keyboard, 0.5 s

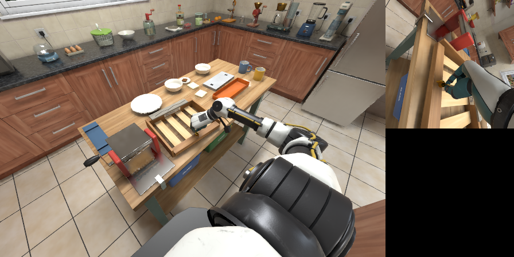R 13 592 522, -20 94 29, -94 -10 -31, 0, tips 14 38 124, 17 52 125, 6 45 63, -10 43 56, -22 41 51. Base. Head -41 48. Camera 656, 0 74 67, 100 0 0

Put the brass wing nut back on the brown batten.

> d3 w1 e14
